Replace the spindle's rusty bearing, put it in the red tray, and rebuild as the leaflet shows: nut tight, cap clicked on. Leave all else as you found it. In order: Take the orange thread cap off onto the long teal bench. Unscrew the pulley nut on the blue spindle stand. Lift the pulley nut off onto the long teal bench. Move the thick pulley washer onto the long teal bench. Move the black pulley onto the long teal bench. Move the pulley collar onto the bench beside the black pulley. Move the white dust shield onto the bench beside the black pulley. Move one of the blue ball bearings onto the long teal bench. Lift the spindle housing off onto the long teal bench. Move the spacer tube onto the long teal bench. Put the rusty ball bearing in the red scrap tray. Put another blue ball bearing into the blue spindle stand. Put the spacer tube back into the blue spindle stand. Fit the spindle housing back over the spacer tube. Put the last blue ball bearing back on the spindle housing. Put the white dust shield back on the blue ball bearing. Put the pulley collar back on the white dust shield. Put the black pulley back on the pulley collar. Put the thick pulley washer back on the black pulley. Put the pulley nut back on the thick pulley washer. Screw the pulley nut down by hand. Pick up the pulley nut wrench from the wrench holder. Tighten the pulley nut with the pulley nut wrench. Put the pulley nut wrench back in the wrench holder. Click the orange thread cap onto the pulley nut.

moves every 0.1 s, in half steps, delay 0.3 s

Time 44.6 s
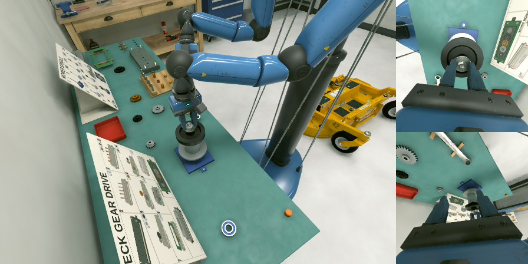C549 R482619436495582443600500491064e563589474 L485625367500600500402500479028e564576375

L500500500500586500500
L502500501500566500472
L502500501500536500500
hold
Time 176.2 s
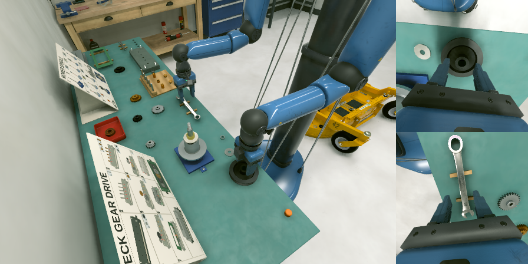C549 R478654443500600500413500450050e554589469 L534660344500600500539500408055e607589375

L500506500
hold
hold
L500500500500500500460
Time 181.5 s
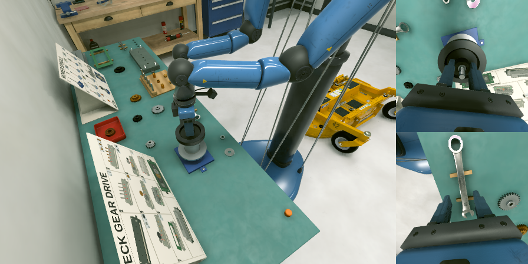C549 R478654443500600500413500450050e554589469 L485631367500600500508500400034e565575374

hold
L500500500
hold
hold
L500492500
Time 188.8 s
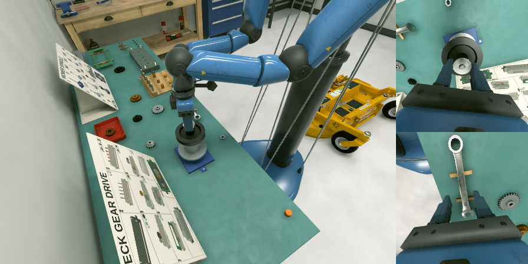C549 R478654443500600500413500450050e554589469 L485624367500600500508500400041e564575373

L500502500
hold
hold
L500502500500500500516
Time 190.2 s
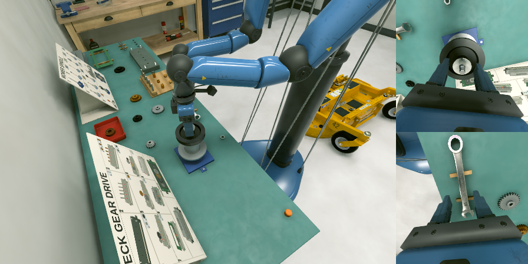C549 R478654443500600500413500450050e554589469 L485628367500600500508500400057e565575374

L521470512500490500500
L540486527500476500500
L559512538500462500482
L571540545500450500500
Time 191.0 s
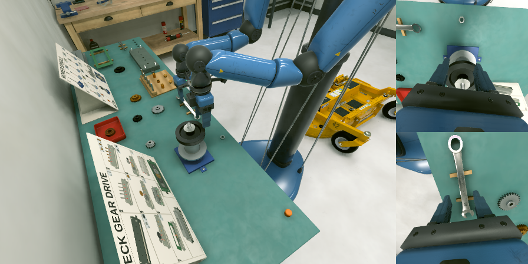C549 R478654443500600500413500450050e554589469 L502630378500600500547500412042e581583378

L549594532500442500500
L533590522500454500500
L521576512502466501500
L510550506502482501500
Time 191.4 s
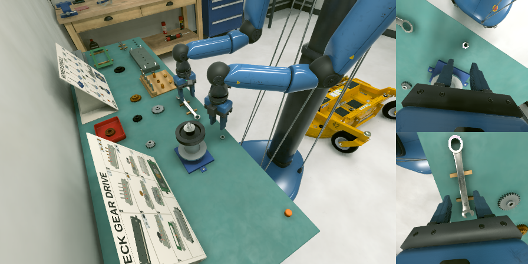C549 R478654443500600500413500451050e554589469 L515650386500600499581500442039e594587379

L503526502
hold
L500500500500500500500
hold
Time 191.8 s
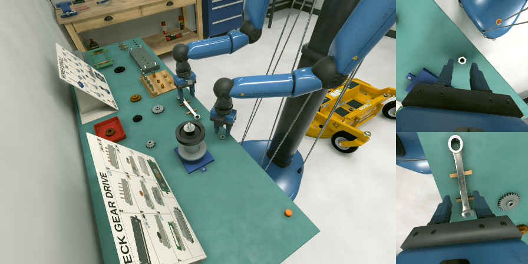C549 R478654443500600500413500450050e554589469 L518662388500600500590500456039e596587379

hold
L502506501
L502514501500502500500
L502526501500504500500
L502532501500504500500
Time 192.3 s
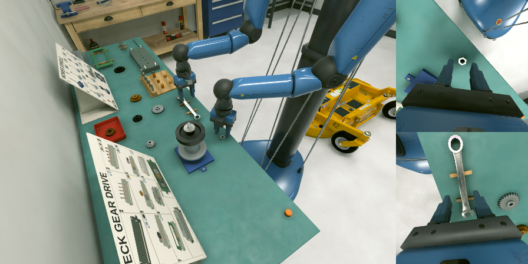C549 R478654443500600500413500450050e554589469 L518663388500600500590500456039e595587379

L502526501
L500516500
hold
hold
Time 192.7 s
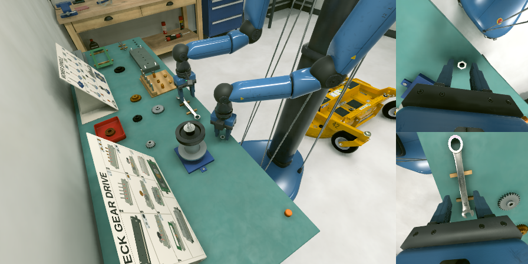C549 R478654443500600500413500451050e554589469 L518669388500600500589500454039e594587380

L500498500500500500461
L500500500
hold
hold
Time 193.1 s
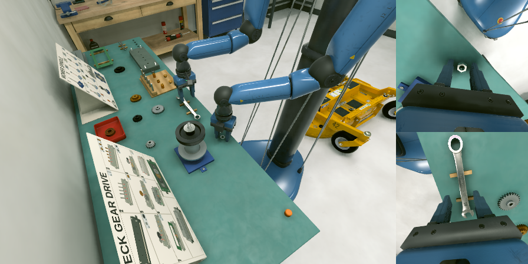C549 R478654443500600500413500450050e554589469 L518670388500600500589500454039e594587380

hold
hold
hold
hold
hold
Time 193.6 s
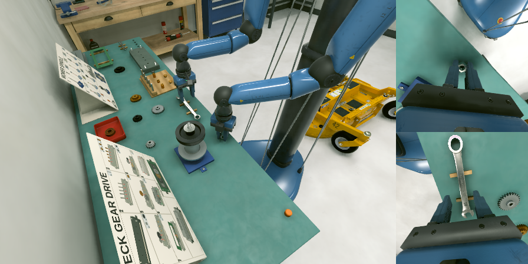C549 R478654443500600500413500450050e554589469 L518670388500600500589500454018e594587380

hold
L500492500
L500478500500498500500
L498452499500490500500
L497424498500480500500
L491404492500466500500
L482392487500454500500
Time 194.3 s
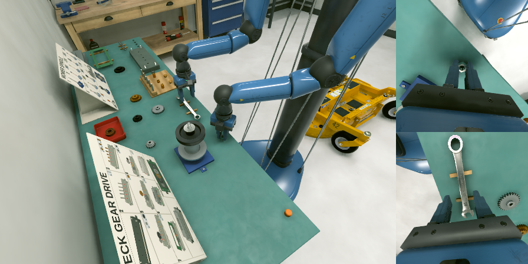C549 R478654443500600500413500451050e554589469 L518666388500600500589500455018e595587380

L470388480501450498500
L460390473501450498500
L448400466499450497500
L438408460498450499500
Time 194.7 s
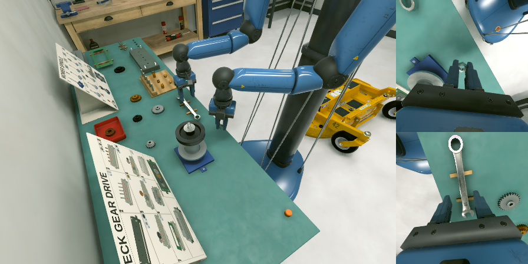C549 R478654443500600500413500450050e554589469 L515644386499600500598501482018e594587379

L426422453500452500500
L420438447500454500500
L424464447500462500500
L434490455500472500500
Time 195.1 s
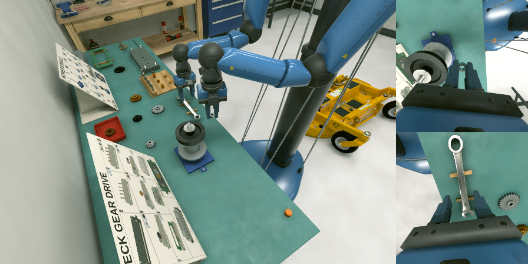C549 R478654443500600500413500451050e554589469 L502623378500600500598500520018e578582377

L458512472499486502500
L481522489499496502500
L497524498
L502518501
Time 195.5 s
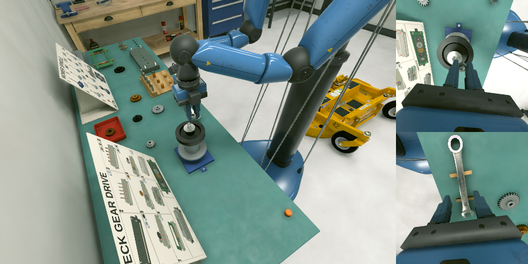C549 R478654443500600500413500451050e554589469 L487617368501600501590499544018e564575374

L502512501
L500508500
hold
hold
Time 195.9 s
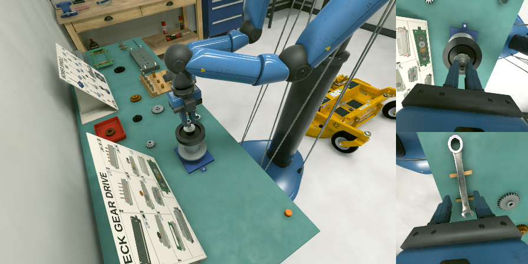C549 R478654443500600500413500450050e554589469 L486622367500600500589500545018e564575373

hold
hold
L500504500
L500510500
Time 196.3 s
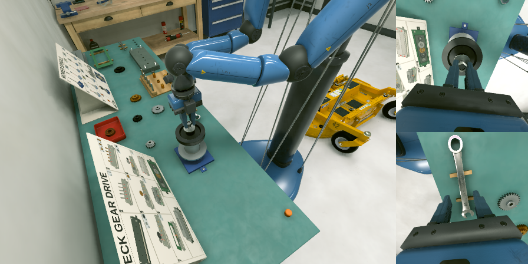C549 R478654443500600500413500450050e554589469 L485623367500600500589500545018e564575373

L500512500
L500510500500504500500
L502506501500526500500
L499500502499552502500
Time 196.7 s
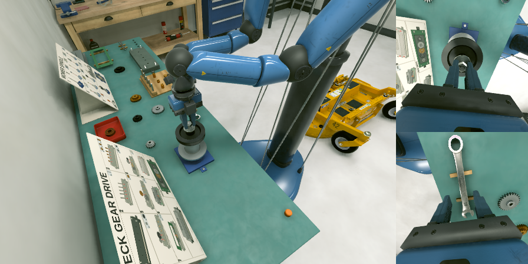C549 R478654443500600500413500450050e554589469 L485624367500600500589500545018e565575373

L499500502500578500500
L499500502500594500500
L501500503500602500500
L501500503500604500500
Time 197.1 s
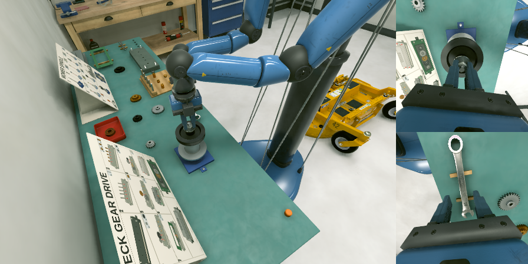C549 R478654443500600500413500450050e554589469 L486625367500600500600500509019e565575374

L502500501500604500500
L502500501500602500500
L502500501500602500500
L502500501500604500500
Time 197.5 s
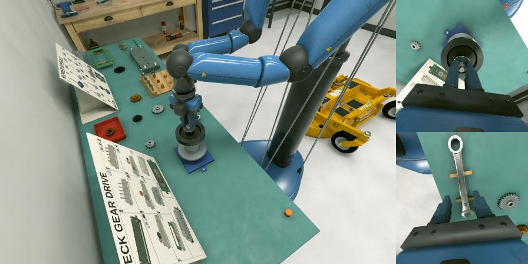C549 R478654443500600500413500450050e554589469 L486625367500600500576500436018e565575374

L502500501500604500500
L502500501500602500500
L502500501500602500500
L500500500500602500500
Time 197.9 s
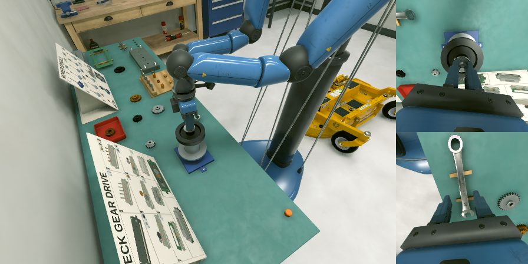C549 R478654443500600500413500451050e554589469 L485625367500600500508500400018e565575374

L500500500500602500500
L500500500500604500500
L500500500500604500500
L500500500500602500500
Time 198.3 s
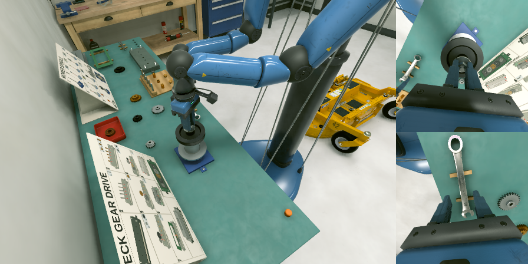C549 R478654443500600500413500451050e554589469 L486625367500600500435500424018e565575373

L500500500500602500500
L500500500500604500500
L500500500500604500500
L500500500499602502500
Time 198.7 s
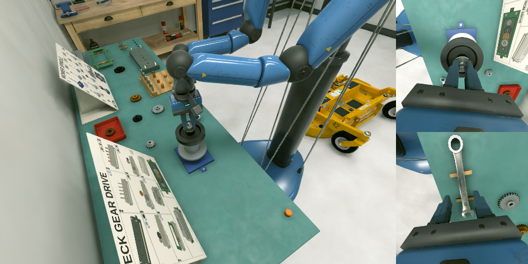C549 R478654443500600500413500450050e554589469 L486625367500600500400500493018e565575373

L498500499499602502500
L498498499500600500500
L498498499500584500500
L498498499500566500510
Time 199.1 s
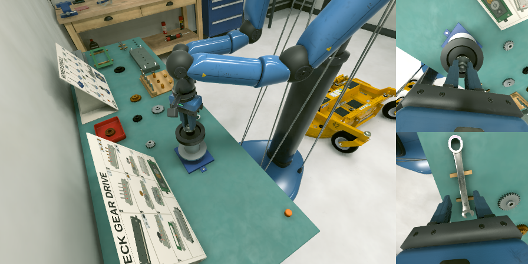C549 R478654443500600500413500450050e554589469 L486625367500600500425500566018e565575374

L498498499500538500500
hold
hold
L500500500
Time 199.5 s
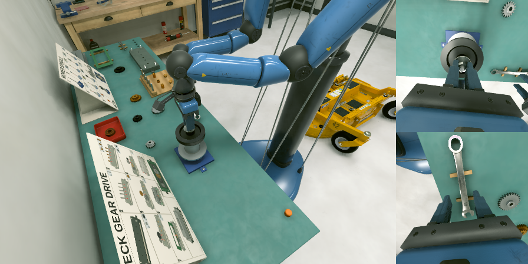C549 R478654443500600500413500450050e554589469 L486625367500600500466500594018e565575373

hold
hold
hold
L502500501500474500500
L502500501500444500500
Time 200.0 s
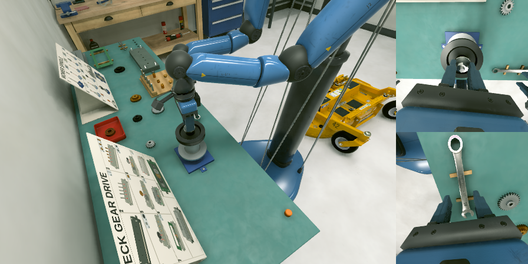C549 R478654443500600500413500451050e554589469 L485625367500600500466500594028e564575373

L502500501500422500500
L500498500500406500500
L500498500500398500500
L500500500500396500500
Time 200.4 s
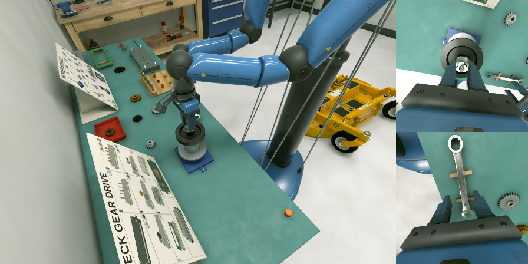C549 R478654443500600500413500451050e554589469 L486625367500600500434500575028e565575374

L502500501500396500500
L500500500500398500500
L500500500500398500500
L500498500500396500500
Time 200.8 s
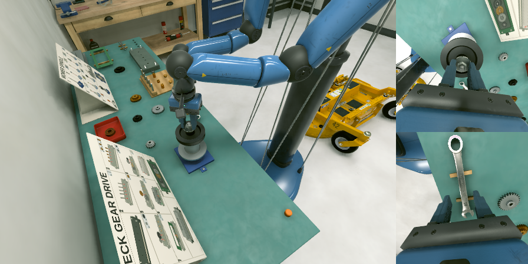C549 R478654443500600500413500450050e554589469 L486625367500600500400500506028e565575373

L500498500500396500500
L500500500500398500500
L500500500500398500500
L502500501500396500500
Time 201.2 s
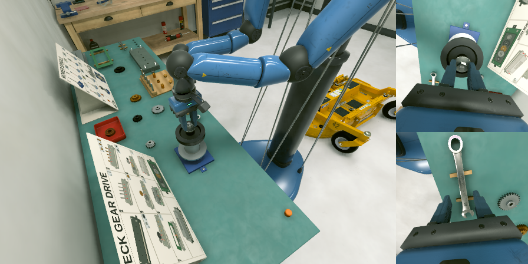C549 R478654443500600500413500450050e554589469 L485625367500600500426500433028e565575374

L502500501500396500500
L500500500500398500500
L500498500500398500500
L500498500500396500500
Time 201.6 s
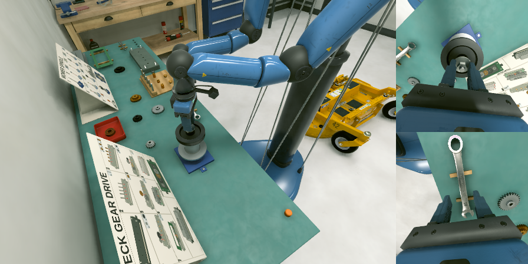C549 R478654443500600500413500450050e554589469 L486625367500600500495500400028e565575374

L500500500500396500500
L500500500502398501500
L500498500502398501500
L501500498500396500500
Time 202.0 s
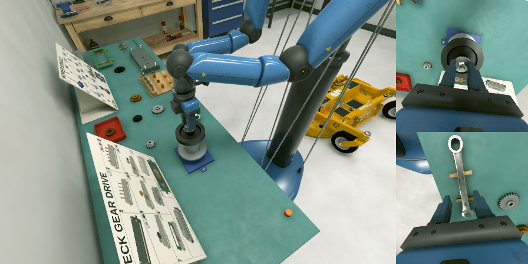C549 R478654443500600500413500450050e554589469 L486625367500600499568500427028e565575374

L500500500500396500500
L500498500500398500500
L500498500500398500500
L502500501500400500500
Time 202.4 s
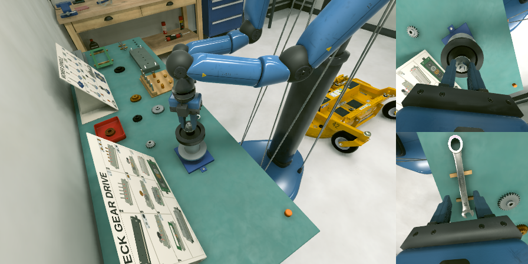C549 R478654443500600500413500450050e554589469 L485625367500600500600500497028e565575374

L502500501500414500500
L500500500500434500472
L500500500500464500500
L500498500500488500500
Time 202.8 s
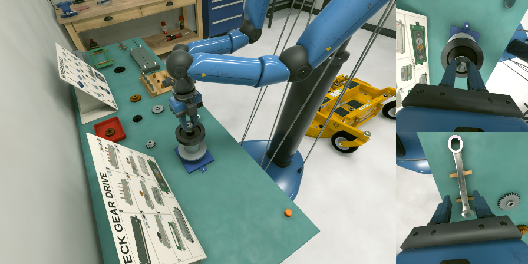C549 R478654443500600500413500450050e554589469 L486625367500600500576500565028e565575374

hold
hold
hold
L500500500500506500500
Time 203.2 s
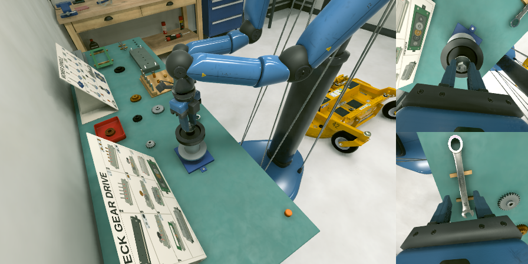C549 R478654443500600500413500450050e554589469 L485625367500600500564500577019e565575374

L500500500500528500500
L500500500500552500500
L500500500500576500500
L500500500500594500500
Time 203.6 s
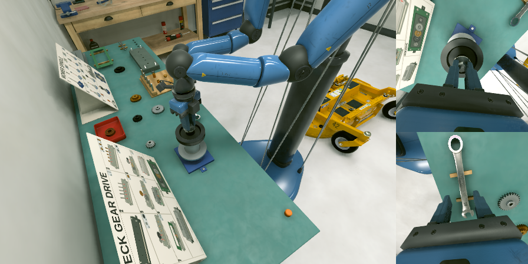C549 R478654443500600500413500450050e554589469 L485625367500600500571500570018e565575374

L500500500500602500500
L500500500500604500500
L500500500500604500500
L500500500500602500500
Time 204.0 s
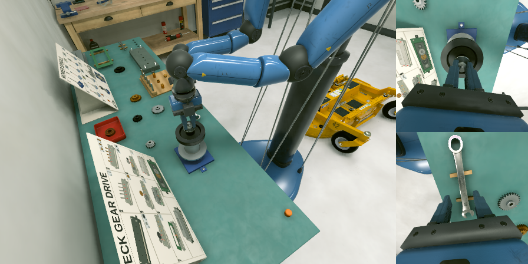C549 R478654443500600500413500450050e554589469 L486625367500600500599500510018e565575374

L500500500500602500500
L500500500500604500500
L500500500500604500500
L500500500500602500500
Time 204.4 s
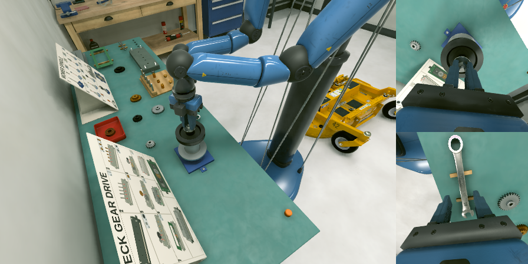C549 R478654443500600500413500450050e554589469 L486625367500600500577500436018e565575374

L500500500500602500500
L500500500500604500500
L500500500500604500500
L500500500500604500500
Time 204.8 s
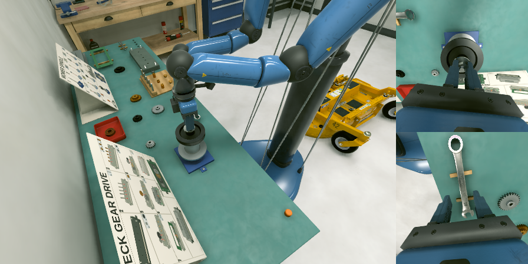C549 R478654443500600500413500450050e554589469 L486625367500600500509500400018e565575374

L500500500500602500500
L500500500500602500500
L500500500500604500500
L499500502500604500500
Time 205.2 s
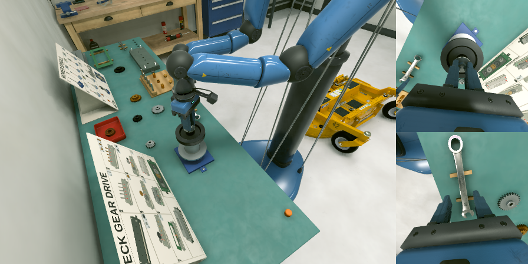C549 R478654443500600500413500451050e554589469 L486625367500600500435500424018e565575373

L499500502500602500500
L500500500500602500500
L500500500500604500500
L500500500500604500500
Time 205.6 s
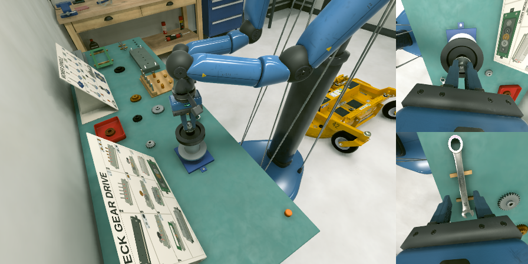C549 R478654443500600500413500450050e554589469 L486625367500600500400500493018e565575373

L500500500500602500500
L500500500500600500500
L502500501500586500500
L502500501500566500510
